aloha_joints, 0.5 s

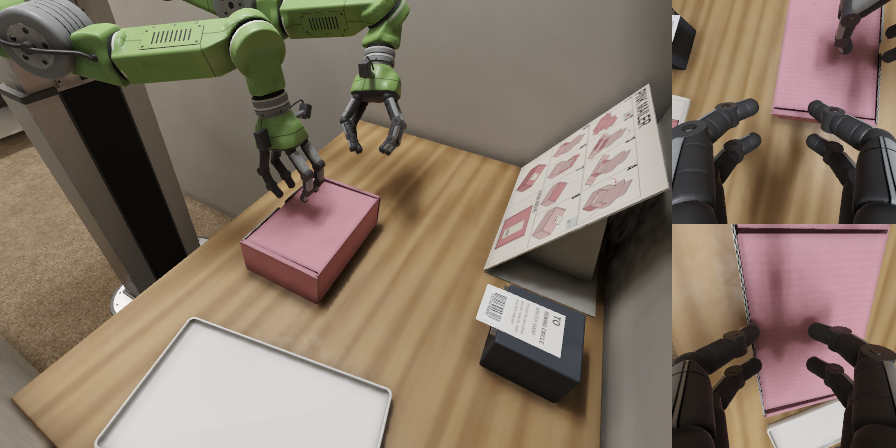R joints -29 -13 74 36 24 -101 60, 525 14 915, 25 0 -97, 97 0 25, 43, tips 18 -29 147, 18 30 147, -18 30 146, -18 -31 147. L joints 10 1 63 35 69 -108 31, 610 149 968, 24 -53 -81, -97 -14 -20, 44, tips 18 29 147, 18 -31 147, -18 -30 147, -18 31 147. Torso joints 786. Base. Camera 854 -410 1318, -36 64 -68, 86 51 3
[0.180, 0.014, 1.099, 0.610, 1.207, -1.885, 0.548, 0.35, 0.018, 0.029, 0.147, 0.018, -0.031, 0.147, -0.018, -0.030, 0.147, -0.018, 0.031, 0.147, -0.505, -0.222, 1.290, 0.624, 0.427, -1.769, 1.054, 0.34, 0.018, -0.029, 0.147, 0.018, 0.030, 0.147, -0.018, 0.030, 0.146, -0.018, -0.031, 0.147, 0.786, 0.000, 0.000, 0.000]

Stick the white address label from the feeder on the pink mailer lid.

[0.178, 0.011, 1.098, 0.615, 1.203, -1.874, 0.547, 0.13, 0.018, 0.016, 0.147, 0.018, -0.015, 0.147, -0.018, -0.015, 0.147, -0.018, 0.015, 0.147, -0.486, -0.395, 1.219, 0.885, 0.077, -1.365, 0.919, 0.32, 0.018, -0.028, 0.146, 0.018, 0.028, 0.146, -0.018, 0.028, 0.146, -0.018, -0.028, 0.147, 0.786, 0.000, 0.000, 0.000]
